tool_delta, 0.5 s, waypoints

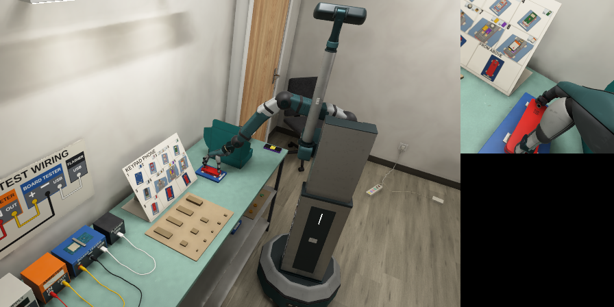R -12 1102 1511, -15 96 -24, -89 -2 46, 87, tips 15 -5 125, 21 95 127, 4 100 125. Base. Camera 1150, 5 55 84, 100 -9 0

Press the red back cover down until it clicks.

R497499510500500500501t500500500i500505499m500500500 B500500500
